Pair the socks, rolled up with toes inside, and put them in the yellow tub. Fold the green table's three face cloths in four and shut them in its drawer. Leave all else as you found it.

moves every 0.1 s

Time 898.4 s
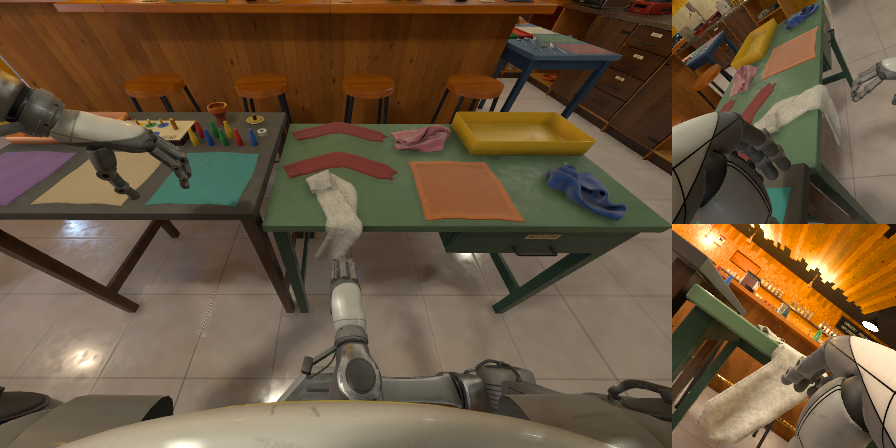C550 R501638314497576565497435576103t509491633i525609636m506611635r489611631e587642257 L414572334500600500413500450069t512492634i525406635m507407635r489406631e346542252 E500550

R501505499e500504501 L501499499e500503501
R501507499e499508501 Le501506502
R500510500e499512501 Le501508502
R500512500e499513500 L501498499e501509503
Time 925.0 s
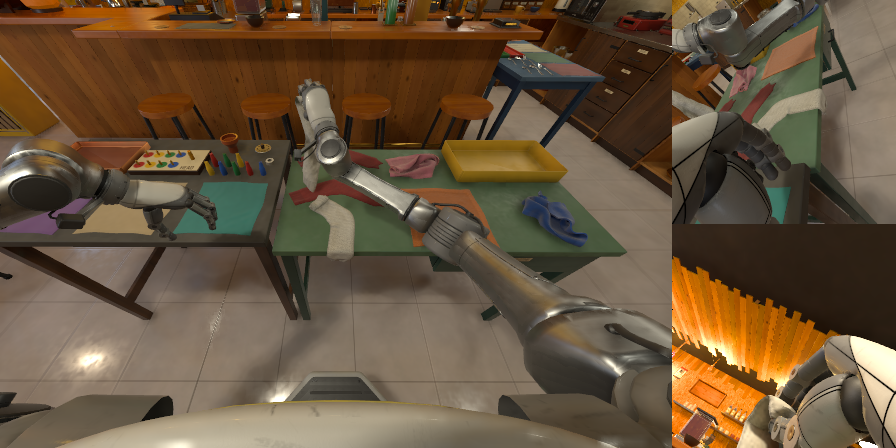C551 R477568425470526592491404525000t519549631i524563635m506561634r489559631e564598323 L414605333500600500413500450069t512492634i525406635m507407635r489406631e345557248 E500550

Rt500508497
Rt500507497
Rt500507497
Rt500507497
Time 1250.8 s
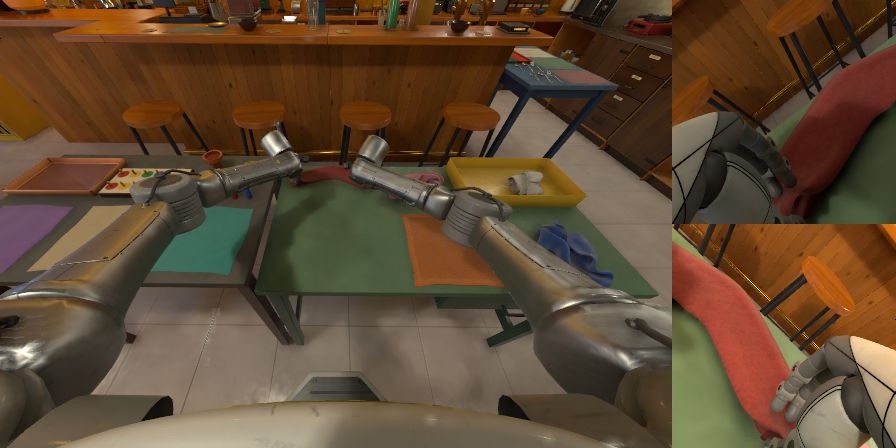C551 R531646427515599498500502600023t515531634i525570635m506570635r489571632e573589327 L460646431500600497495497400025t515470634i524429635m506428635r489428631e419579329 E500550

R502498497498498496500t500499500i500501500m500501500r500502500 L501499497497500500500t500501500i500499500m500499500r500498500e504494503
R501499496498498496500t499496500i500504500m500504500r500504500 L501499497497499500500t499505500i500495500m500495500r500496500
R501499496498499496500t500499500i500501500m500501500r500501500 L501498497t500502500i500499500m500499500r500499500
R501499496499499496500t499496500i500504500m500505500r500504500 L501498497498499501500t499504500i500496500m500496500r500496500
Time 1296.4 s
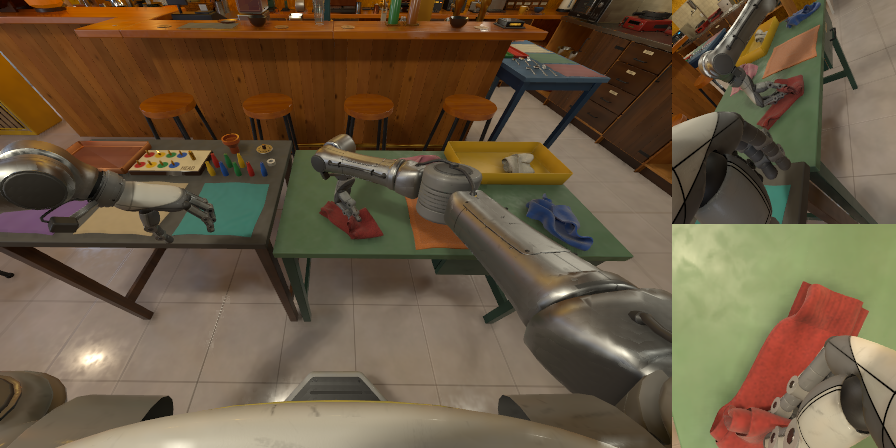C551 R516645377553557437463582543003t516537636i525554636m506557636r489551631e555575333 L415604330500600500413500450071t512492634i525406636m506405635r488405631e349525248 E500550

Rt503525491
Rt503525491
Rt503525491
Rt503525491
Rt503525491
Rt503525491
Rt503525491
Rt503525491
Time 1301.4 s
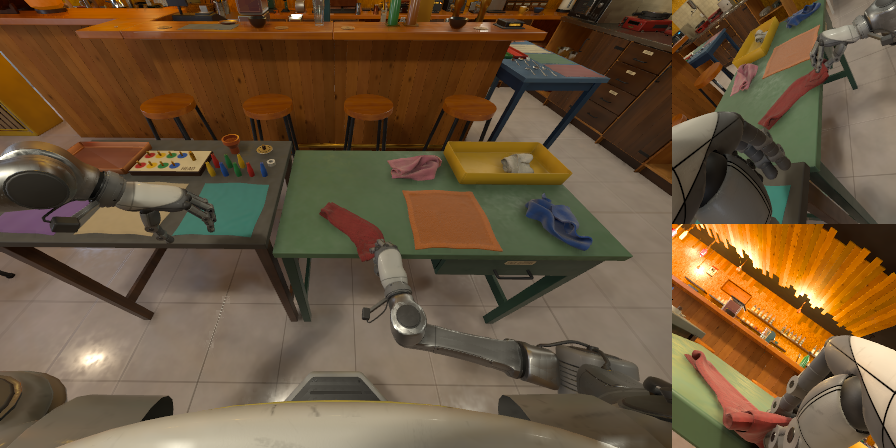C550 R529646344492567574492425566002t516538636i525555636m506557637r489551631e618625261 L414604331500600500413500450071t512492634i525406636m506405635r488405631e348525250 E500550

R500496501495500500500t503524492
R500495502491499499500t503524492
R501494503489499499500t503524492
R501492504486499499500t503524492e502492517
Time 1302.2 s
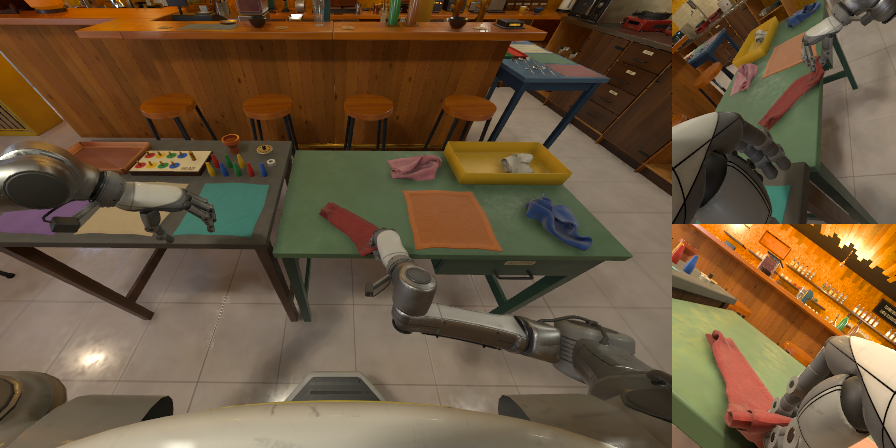C550 R529642347493589546487454588003t516537636i525555636m506557637r489551631e619619273 L414604331500600500413500450071t512492634i525406636m506405635r488405631e348525249 E500550

R500494506483498497500t503524492
R500494508483498496500t503524492
R499494508482498496500t503524491
R498494508482498497500t503524491
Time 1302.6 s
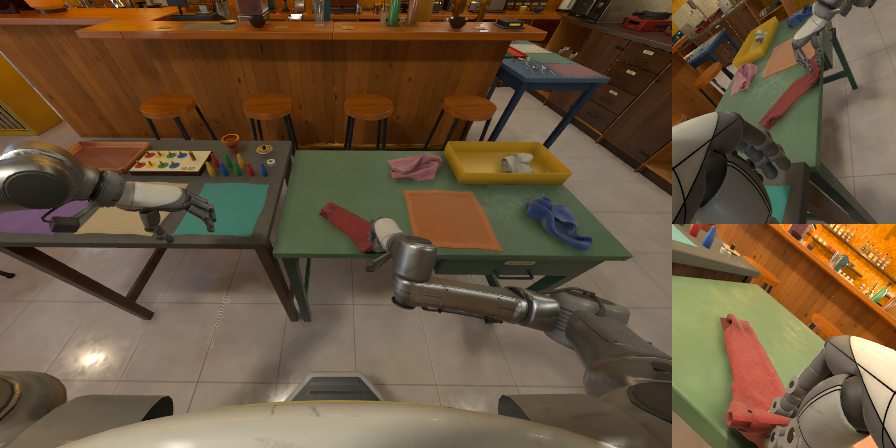C551 R528641349497597522483477596003t516537636i525555636m506557636r489551631e618612285 L414604331499600500413500450071t512492634i525406636m506405635r488405631e348525249 E500550

R498495509482498497500t503524491
R499496509483498497500t503524491e494477530
R499497509483497497500t503525492e494477529
R500498509483497496500t503525492
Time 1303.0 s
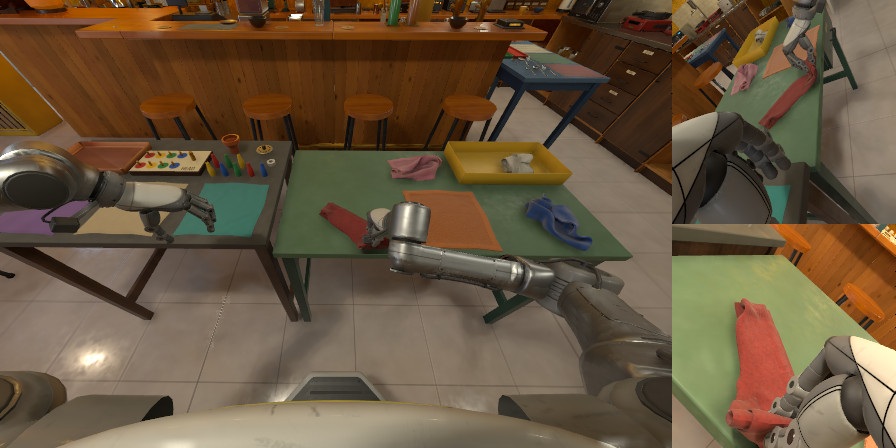C551 R528639352501600498479502598003t516537636i525554636m506557636r489551631e615604297 L414604331500600500413500450071t512492634i525406636m506405635r488405631e348525249 E500550

R499499509482497496500t503525492
R498499509482497496500t503525492
R498500509483497496500t503525491
R498501509483497496500t503525491
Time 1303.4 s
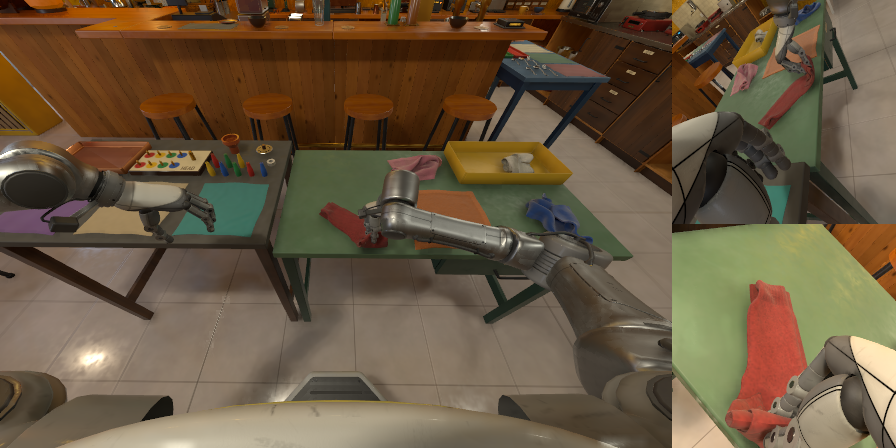C551 R527639355507596473476528593002t516537636i525554636m506557636r489551631e610597307 L414604331499600500413500450071t512492634i525406636m506405635r488405631e348525249 E500550

R498501509483497495500t503525491
R499501510484497495500t503525491
R498502510484497496500t503525491
R498503509484497495500t503525491
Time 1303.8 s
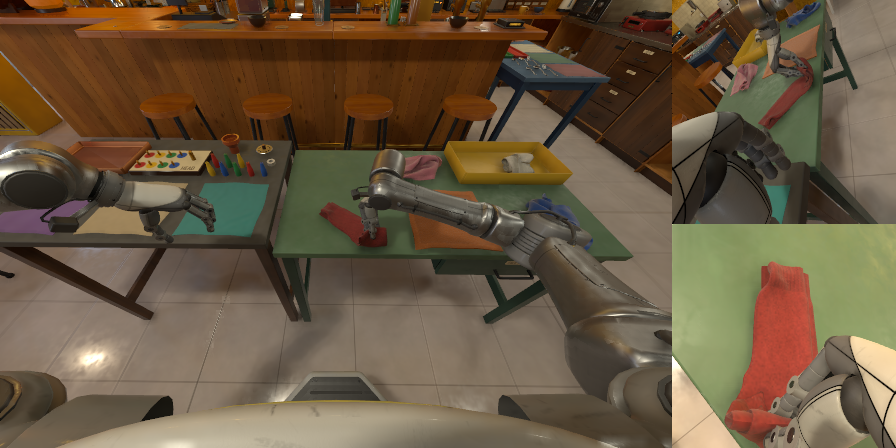C551 R526640359515586451475551582002t516537636i525554636m506557636r489551631e602592315 L414604331499600500413500450071t512492634i525406636m506405635r488405631e348525249 E500550

R497504509484497494500t503525491
R497505509484497494500t503525491
R497507509484497495500t503525492
R498507508486497495500t503525492
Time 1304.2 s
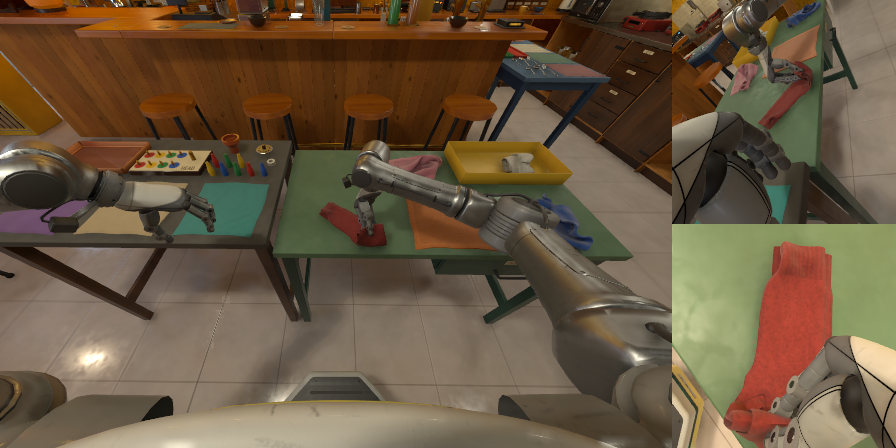C551 R525642362524570433477571566002t516537636i525554636m506557636r489551631e589588323 L414604330499600500413500450071t512492634i525406636m506405635r488405631e348525249 E500550

R498506507488497496500t503525491e471488514
R499504505492498497500t503525491e479485512
R500502504495499498500t503525491e484488509
Rt503525491e489494505
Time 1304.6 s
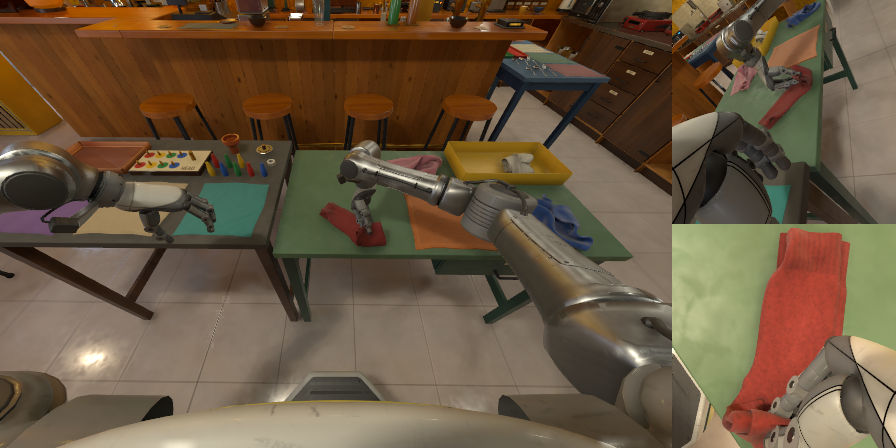C551 R525644364529559424478581555002t516537636i525554636m506557636r489551631e580584327 L414604330500600500413500450071t512492634i525406636m506405635r488405631e349525249 E500550

R501500500499500499500t503525491
Rt503525491
Rt503525491
Rt503525491
Rt503525491
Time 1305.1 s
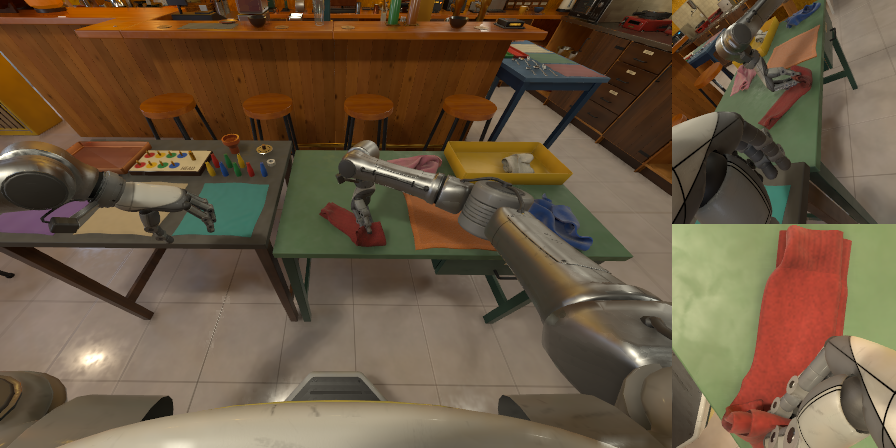C551 R525644364530558424479582554002t516537636i525554636m506556636r489551631e579583328 L414604330500600500413500450071t512492634i525406636m506405635r488405631e348525249 E500550

Rt503525491
Rt503525491
Rt503525491
Rt503525491
Rt503525491
Rt503525491
Rt503525491
Rt503525491
Rt503525491
Rt503525491
Rt503525491
R501499498503500502500t503523492i497490496m500493497r500501500
R501500498508501504500t502515495i499496498m500497498r500505500
R502500498512501505500t501508498i500502500m500501499r500507500
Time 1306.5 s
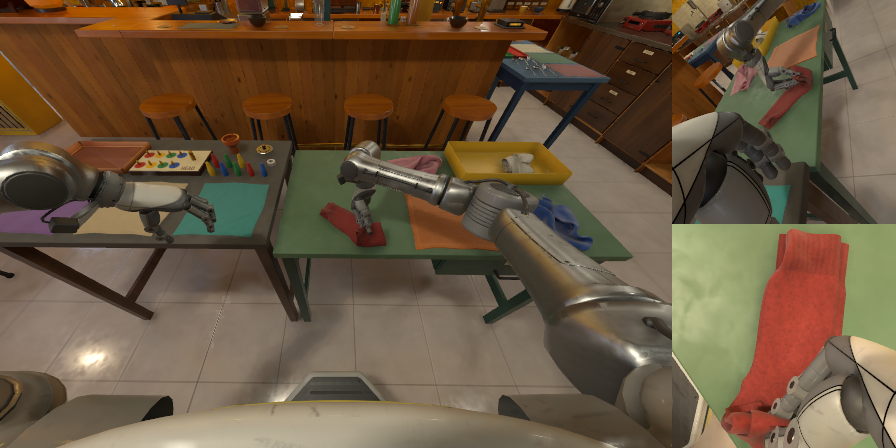C551 R525644364528562427477578558003t516536636i525554636m506556636r489553631e583584327 L414604330500600500413500450071t512492634i525406636m506405635r488405631e349525249 E500550

R503500497514501505500t501502498i501511501m500506499r500509500
R502500497514501505500t501507498i500506499m500502499r500504500
R502500497513501505500t501503498i499507497m500504499r500505500
R501500498513501505500t501504499i499503497m500501499r500502500
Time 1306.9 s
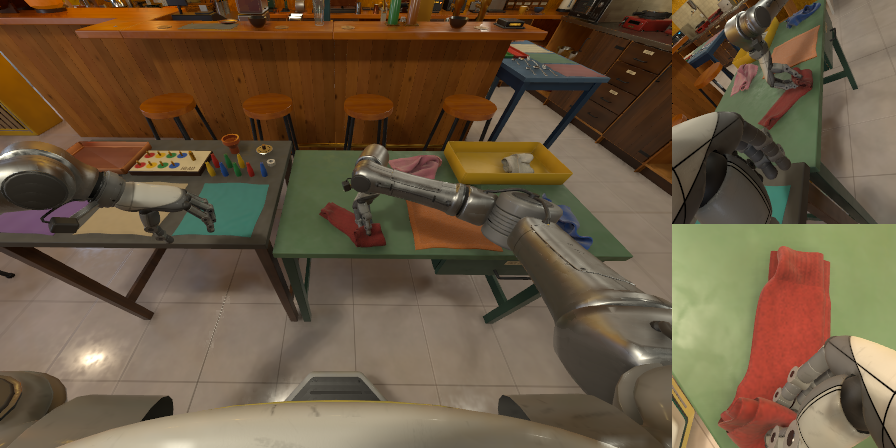C551 R525645364522577440473564572006t517539634i525562635m506562635r489561631e592586323 L414604330500600500413500450071t512492634i525406636m506405635r488405631e348525249 E500550

R501500498513500505500t500499499i499506498m500504499r500505500
R501499499514500505500t500497500m500504500r500504500
R500500500513500506500t499494500i500506500m500506500r500506500
R500500501513500506500t499493500i501503501r500505500
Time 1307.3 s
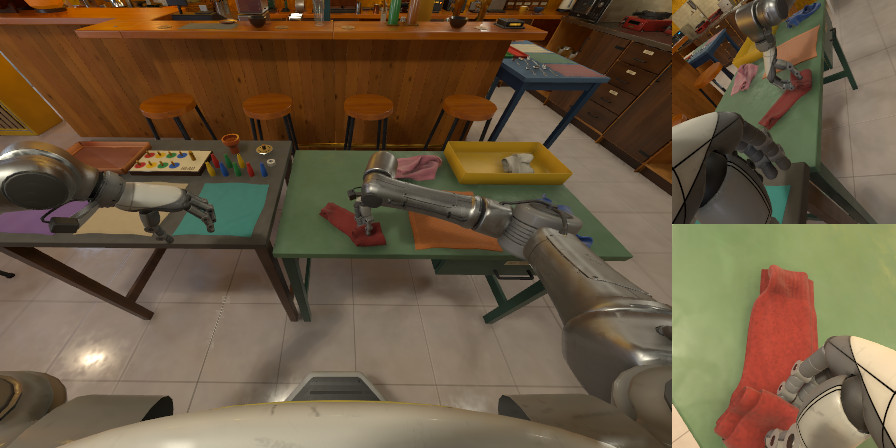C551 R524646365516589457469546583015t516537634i524569633m506567635r489566631e600589318 L414604330500600500413500450071t512492634i525406636m506405635r488405631e348525249 E500550

R500500500513500505500i501501502r500504500
R500499500514500505500t499495501i500502502m500503501r500504500
R500499500514500505500
R500499500514500505500t499495500i500504500m500504500r500505500
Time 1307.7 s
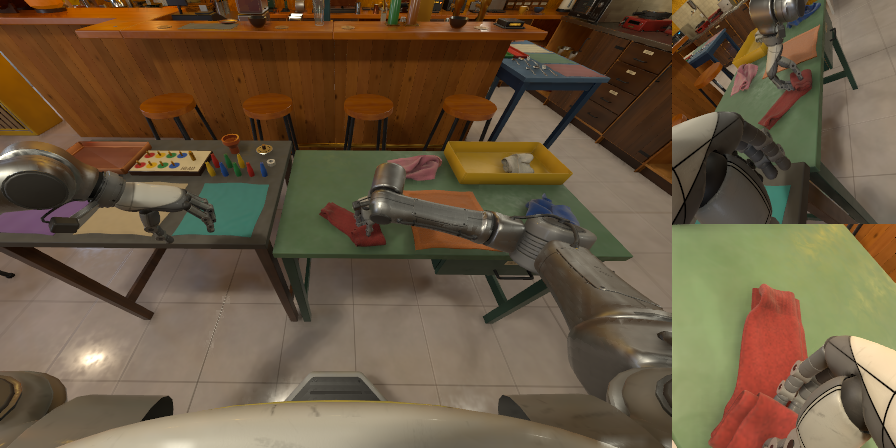C551 R524646367510596475466527590025t515530634i525572635m506571636r489572631e606593312 L414604331500600500413500450071t512492634i525406636m506405635r488405631e348525249 E500550

R500499500513500505500m500504500
R500500500513500506500t500498500i500501500m500502500r500502500e511511485
R500500500514500506500t499496500i500503500m500504500r500503500
R501500500514500505500m500503500
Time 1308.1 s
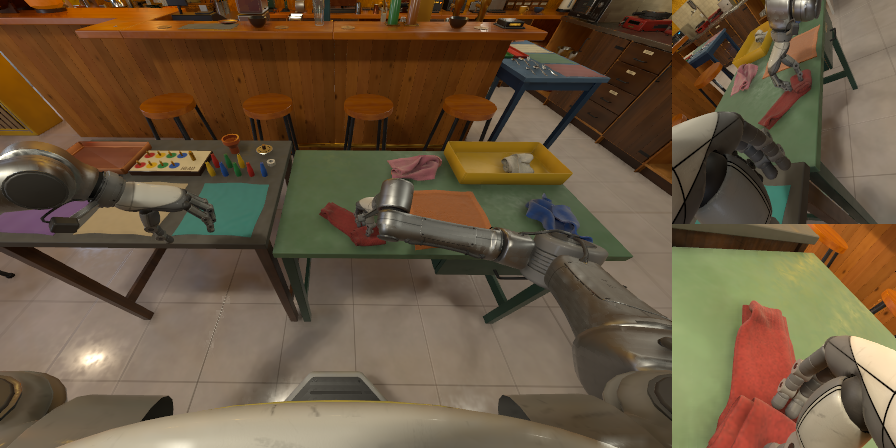C551 R523646368502600494465506594032t515526634i525575635m506575635r489575631e610598306 L414604331500600500413500450071t512492634i525406636m506405635r488405631e348525249 E500550

R500499500514500505500t499494500i500506500m500506500r500506500
R500499500511500504500t499495500
hold
Rt500498500
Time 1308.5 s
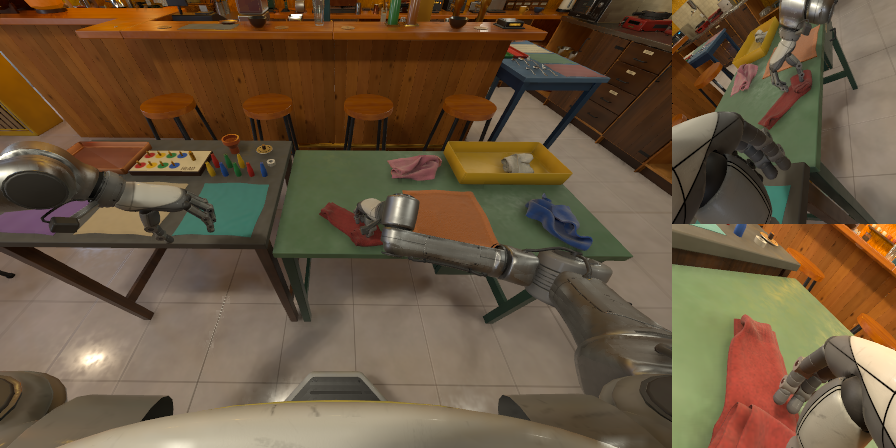C551 R522646369497600508465491593044t514520634i525580635m507581636r489581631e612603300 L414604331500600500413500450071t512492634i525406636m506405635r488405631e348525249 E500550

hold
hold
R500498500t500499500i500501500m500501500r500501500
R500496501t500498500i500502500m500502500r500502500
R500494502t500497499i500503500m500503500r500503500
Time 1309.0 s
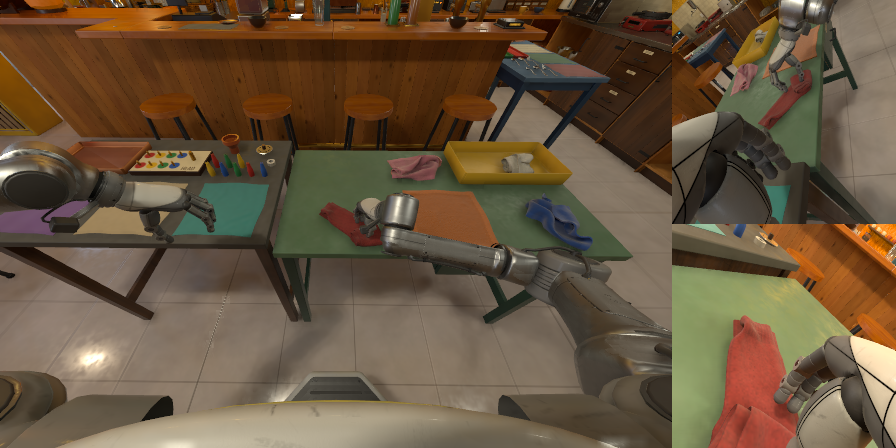C551 R522645369497600508465491593047t513518634i525582635m507582636r489582631e612603300 L414604331500600500413500450071t512492634i525406636m506405635r488405631e348525249 E500550

R500492502500501500500i500502500m500501500r500502500
R499489502t500497500i500504500m500504500r500504500
R499486502t500499501i500502500m500502500r500502500
R500484502500501500500t499497501i500505500m500505500r500505500
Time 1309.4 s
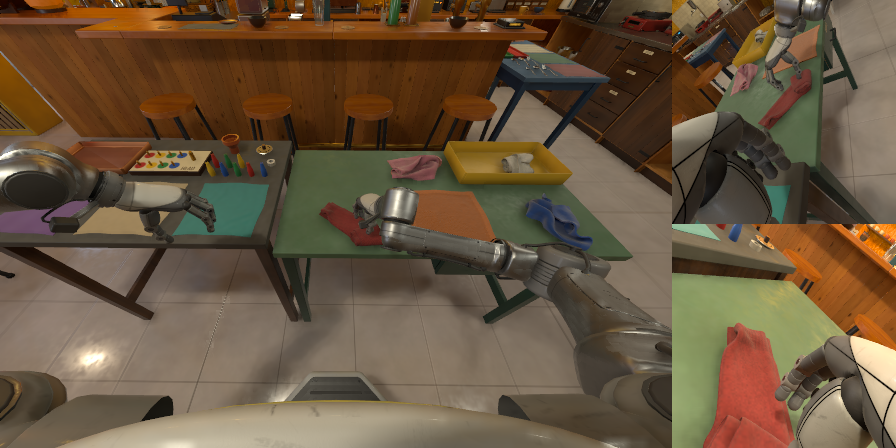C551 R522641370497600508466491594054t513515634i525585635m507586636r489586631e612601302 L414604331500600500413500450071t512492634i525406636m506405635r488405631e348525249 E500550

R500483502t500499500i500502500m500501500r500501500
R501488499501502501500t499497500i500504500m500504500r500504500
R503494496503502501500t500499500i500501500m500501500r500501500
R506499490504501501500t499496500i500504500m500504500r500504500e507503491
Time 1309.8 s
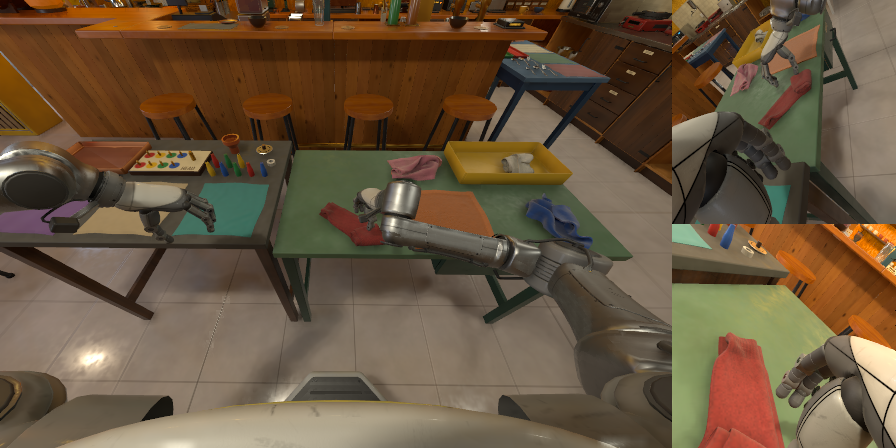C551 R522636370496599510468489594060t512513634i525589635m507589636r489589631e612600303 L414604331500600500413500450071t512492634i525406636m506405635r488405631e348525249 E500550

R509500485504501501500t500499500i500501500m500501500r500501500e511504487
R511501481505501502500t499496500i500504500m500504500r500504500e513507482
R512503479505501502500t500499500i500501500m500502500r500502500 L501499499
R511504478505501502500t499496500i500504500m500505500r500505500
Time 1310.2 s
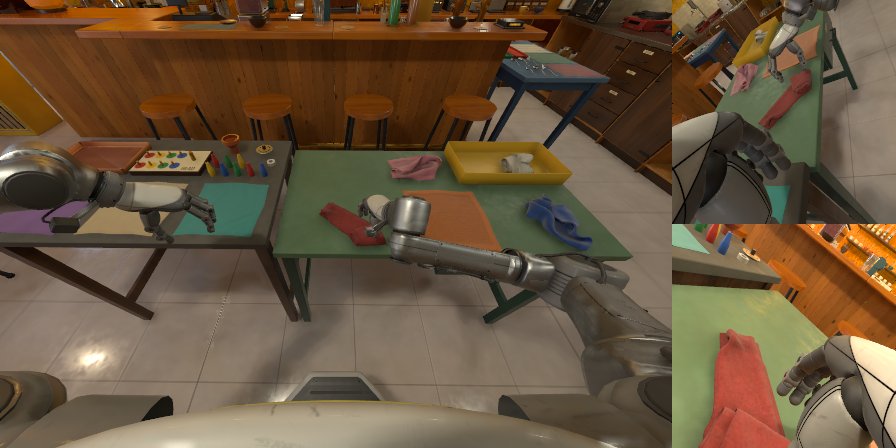C551 R525637364494598517470482594066t512510634i525592635m507592636r488593631e617603296 L414604331500600500413500450071t512492634i525406636m506405635r488405631e348525249 E500550

R510504479505501502500t500498500i500502500m500502500r500502500
R507505482506502502500t499495500i500505500m500504500r500504500
R505508485509502502500t500498500i500502500m500502500r500502500
R503511487511502503500t499496500i500504500m500504500r500504500
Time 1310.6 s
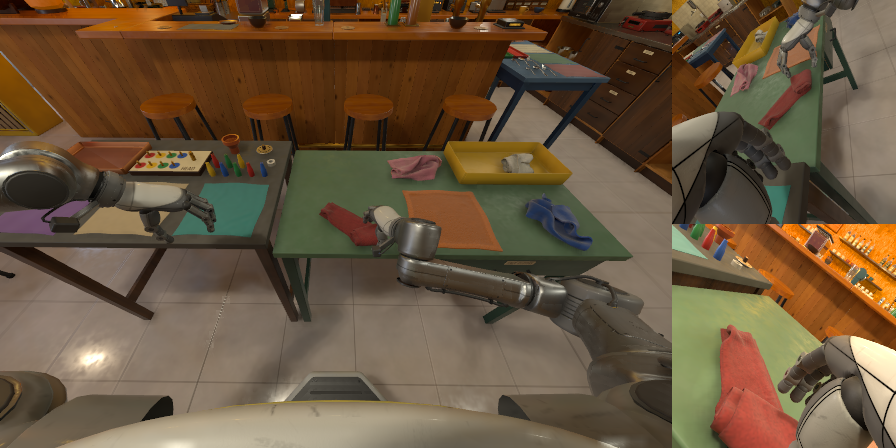C551 R528639357492596526473473592074t511506634i525596635m507596636r488597631e620609286 L414604331500600500413500450071t512492634i525406636m506405635r488405631e348525249 E500550

R503514488512501504500
R503516489511501503500t499496500i500503500m500503500r500503500
R502516491509501503500i500502500m500502500r500502500e499517474
R501512494507501502500e498512481
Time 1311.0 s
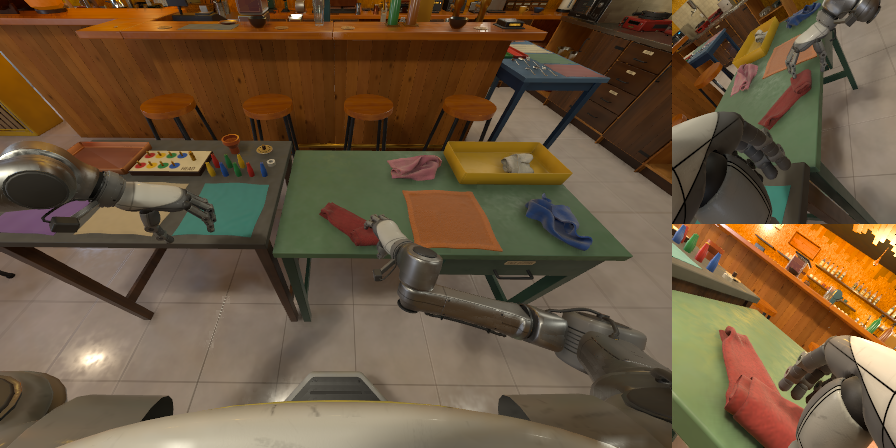C550 R529645354489591541476458587082t511502634i525599636m507600636r488600631e621617273 L414604331500600500413500450071t512492634i525406636m506405635r488405631e348525249 E500550

R501509496505501501500e498509486
R501505497503501501500e498505492
hold
hold
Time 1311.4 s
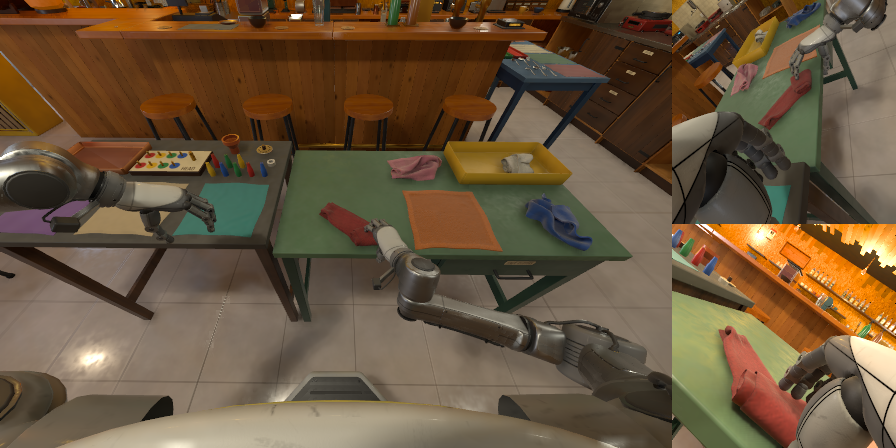C550 R529648353488588545478453585083t510501634i525600636m507600636r488601631e620620269 L414604331500600500413500450071t512492634i525406636m506405635r488405631e348525249 E500550

hold
R501503499
R501507498501499500500
R500509498
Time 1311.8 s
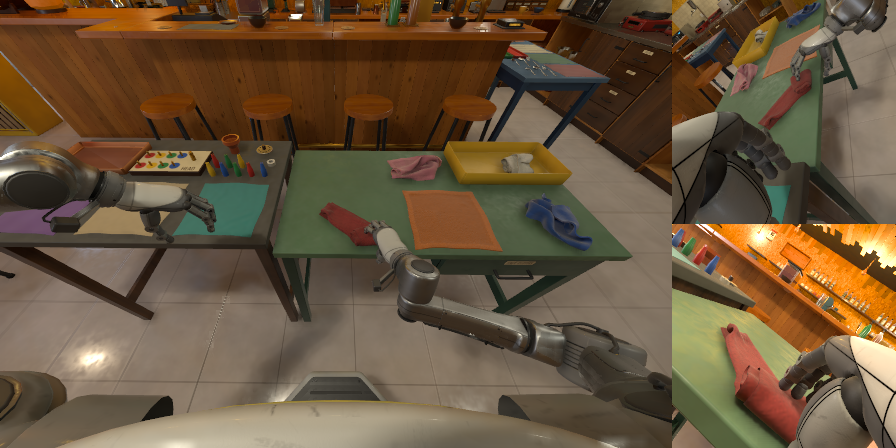C551 R529650353488588546477453585083t510501634i525600636m507600636r488601631e620620268 L414604331500600500413500450071t512492634i525406636m506405635r488405631e348525249 E500550

R501509499502500500500
R501509499502500501500
R501509498
R501509498
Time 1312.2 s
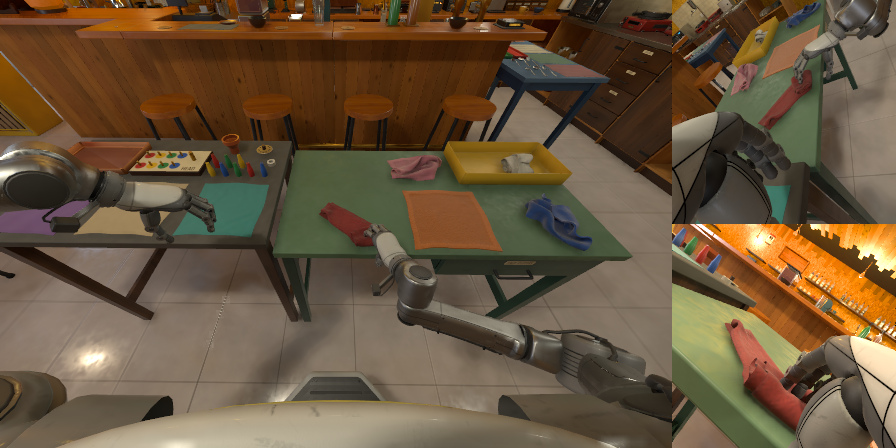C550 R529654352487587547477451584083t510501634i525600635m507600636r488601631e619622265 L414604331500600500413500450071t512492634i525406636m506405635r488405631e348525249 E500550

R501508499502500500500
R501507499503500501500
R501505497504500501500t500499499
R502505496506500502500t500499500m500499500r500498500
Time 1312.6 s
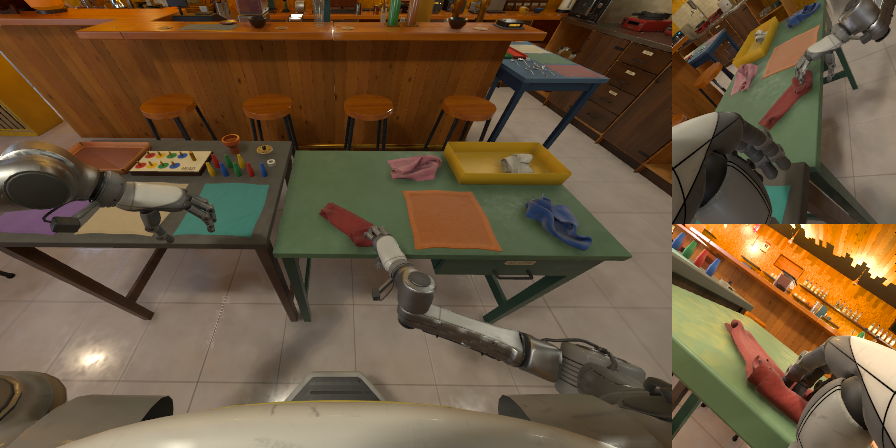C550 R529655352486584552478446581085t510501634i525602635m507602635r488601631e618624262 L414604331500600500413500450071t512492634i525406636m506405635r488405631e348526250 E500550

R502506495508500502500t500505501i500495501m500497500r500495500
R503507494510500503500t500502500i500497500r500499500e496509479
R502507492512500504500t500504500i500496501m500498500r500497500
R502508492513500504500t499496499i500498500r500501500
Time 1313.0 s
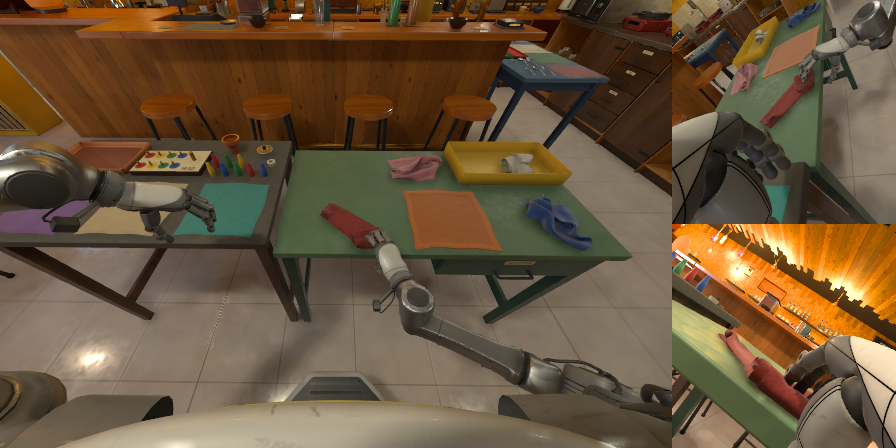C550 R530657351482574565481433572082t511504634i525603635m507602635r488598631e616628252 L414604331500600500413500450071t512492634i525406636m506405635r488405631e348525250 E500550

R502508492513500503500t500499499i500495500m500496500
R502508493513500503500t500502500i499496500m500498500r500498500
R502507494513501504500t500509500i499493501m500497500
R502507494513501504500t500502500i500495501m500497500r500499500
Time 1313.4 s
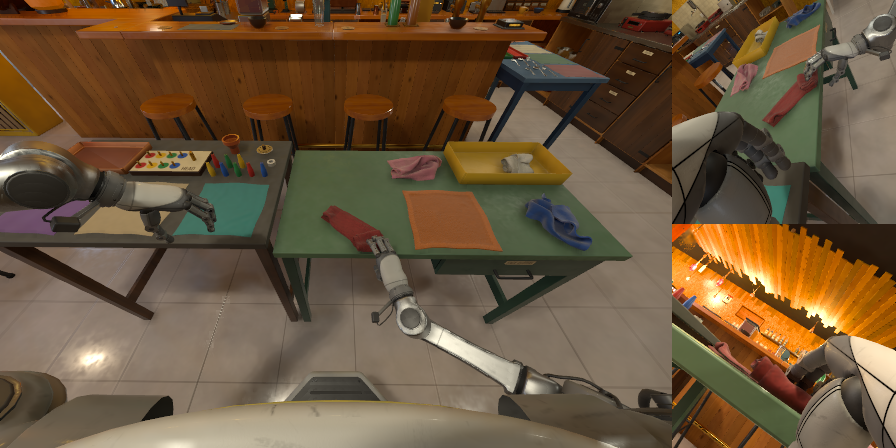C550 R530659349480559578485420558078t511507634i525602635m507602635r488598631e614631246 L414604331500600500413500450071t512492634i525406636m506405635r488405631e348526250 E500550

R502506494513501504500t500501500i500496501m500499500r500498500
R502506495513500504500t500505500i500492500m500496500r500496500
R502505495513500503500t500501500i500499500r500497500
R501504495513501503500t500499500m500495500
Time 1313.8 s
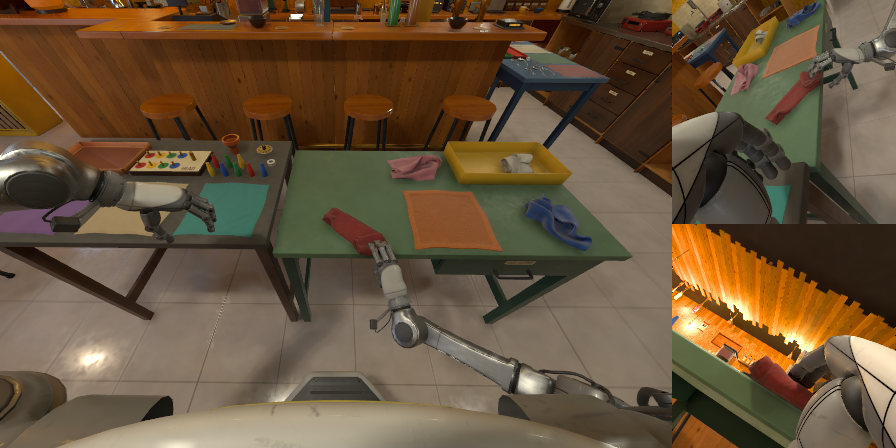C550 R531660347479542588489409541076t512509634i525602635m507601635r488597631e613632248 L414604331500600500413500450071t512492634i525406636m506405635r488405631e348526250 E500550

R501504494513501503500t500499500m500495501r500497500
R501503494513501504500m500495500r500496500
R502503495513501503500t500502500m500495500r500495500
R502502495512501503500
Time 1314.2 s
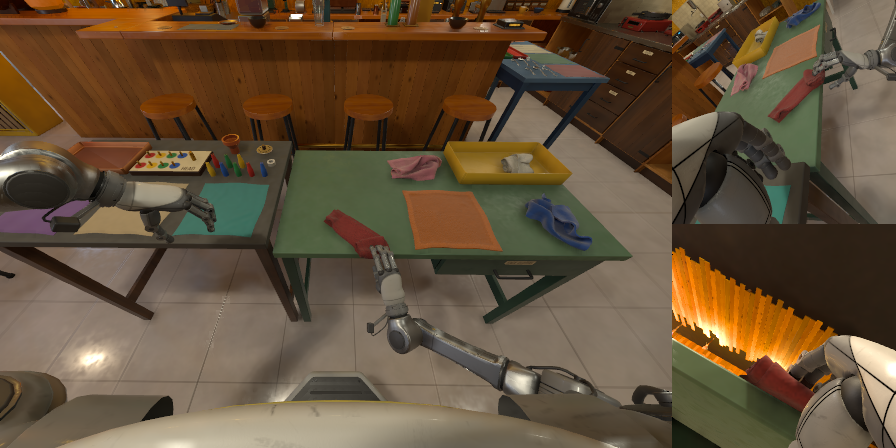C550 R531661346479524595494403524075t512509634i525602635m507598635r488595631e609634251 L414604331500600500413500450071t512492634i525406636m506405635r488405631e348525250 E500550

R501501496510501503500t500502500m500495500r500496500
R501500496507500502500t500502500
R501500497505500501500m500495500
R501500498503500501500m500495500
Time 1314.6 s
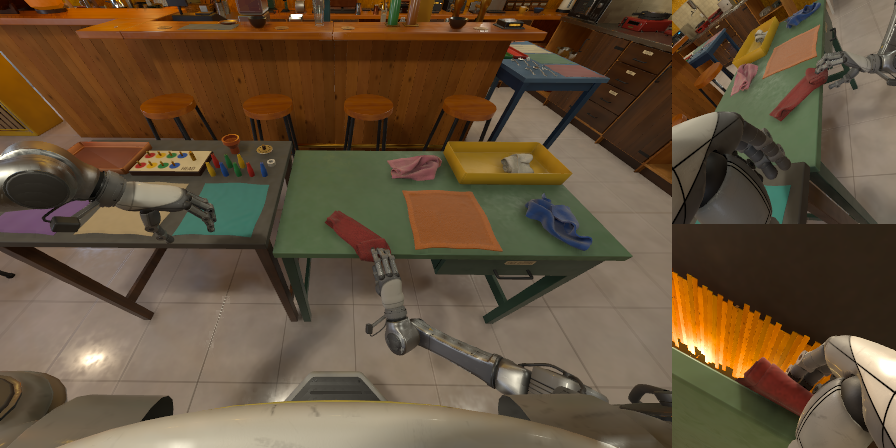C550 R531660345478515597497401514072t512511634i525601635m507596636r488593631e606635252 L414604331500600500413500450071t512492634i525406636m506405635r488405631e348525250 E500550

hold
Ri500498501m499500500r500499500
Rt500506500i500495501m500498500
Rt500501500i500496500m500496500r500498500
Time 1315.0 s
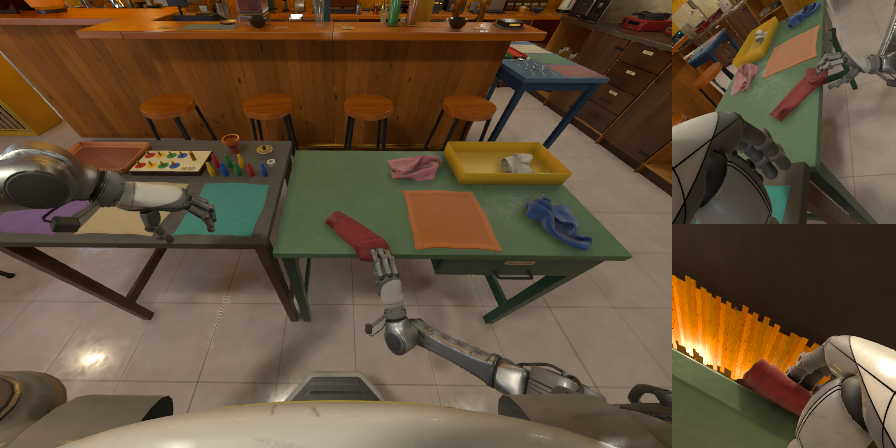C550 R531660345478514597497401514068t512514634i525599636m507596636r488593631e605635253 L414604331500600500413500450071t512492634i525406636m506405635r488405631e348525250 E500550

Rt500499500i500494500
Ri500497500m500495500
Ri500496500
Ri500496500
hold
Ri500496500m500496499
Ri500496500
R501499499t500503500i500495500m500495500r500495500
R502498499501500500500m500495500
R502497499502500500500t501504500i499495500r500495500
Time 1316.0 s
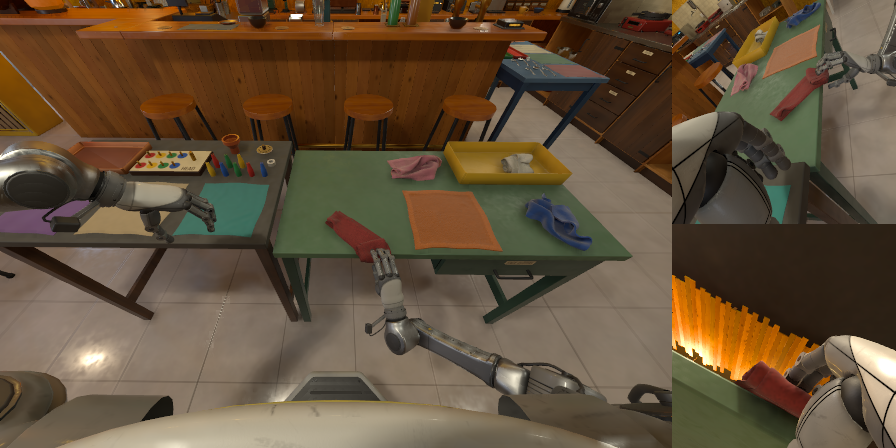C550 R531660345478513597497401513063t512513634i525593636m507593636r488591631e605635253 L414604331500600500413500450071t512492634i525406636m506405635r488405631e348526250 E500550

R502497499503500501500t501504500i499495500m500494500r500495500
R501497499i500492500r500495500
R501496499502500501500t501503500i500495500m500494500r500495500
R501496498502499501500t501503500i500493500m500494499r500495500
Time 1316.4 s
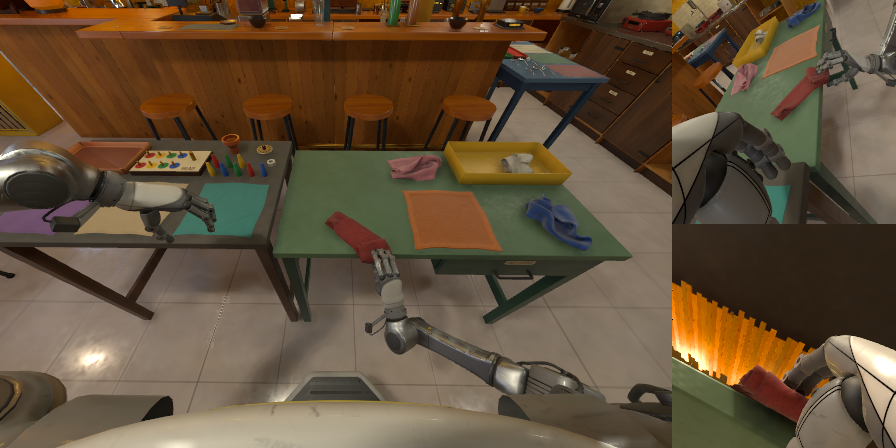C550 R531658345478510597498401510054t513517634i525588636m507588636r488586631e605635253 L414604331500600500413500450071t512492634i525406636m506405635r488405631e348525250 E500550

R501496498502499500500t501503500m500494499r500495500
R501496498t501503500i500492500m500494500r500495500
R501495499501500501500t501504500m499495500r500495500
R501495499501499501500i500494500m499495500r500495500
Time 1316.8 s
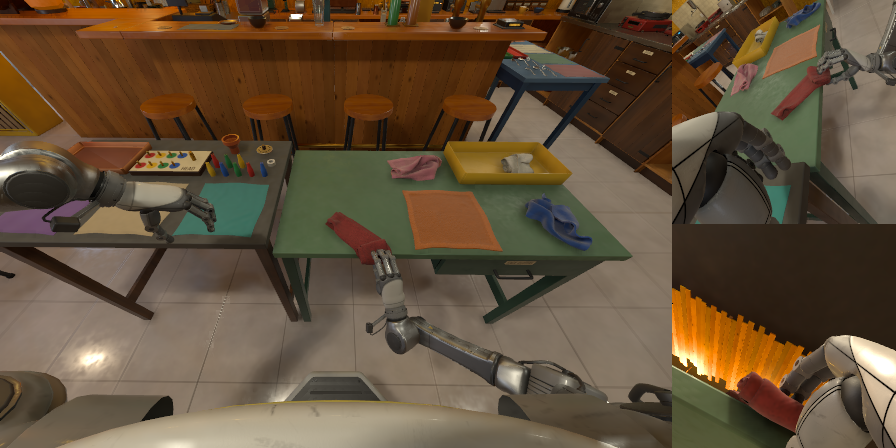C550 R531657344477508597498400508044t514521634i525581636m507582636r488580631e606635253 L414604331500600500413500450071t512492634i525406636m506405635r488405631e348525250 E500550

R500496498t501504500i500494500m500494500r500495500
R501496498t501506500i500494500m500494500r500495500
R501496498501500500500t501504500i500493500m500494500r500495500
R501496499t501506500i500493499m500494499r500495500
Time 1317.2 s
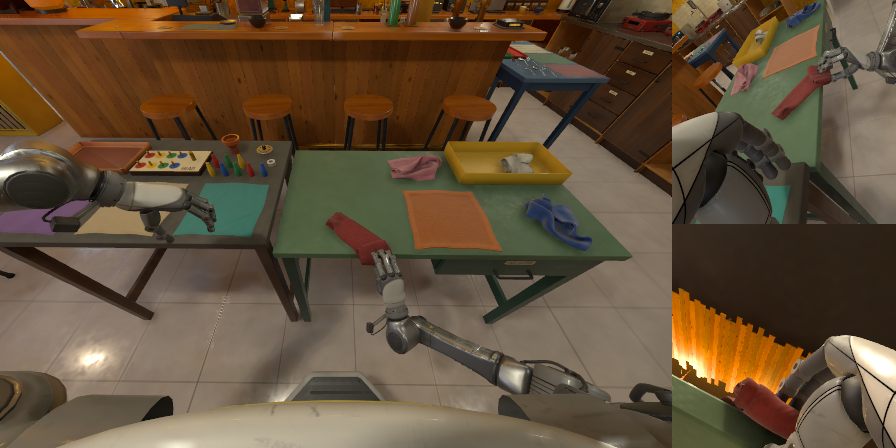C550 R531655344476507597498400507032t515527634i525574636m506575636r488574631e607634254 L414604331500600500413500450071t512492634i525406636m506405635r488405631e348525250 E500550

R500496499500499500500i500493499m500494499r500495500
R500496499499499500500t501506500i500493500m500494500r500495500
R501497499499500500500m500495500r500495500
R501497499499500500500t501506500i500494500m500495500r500495500
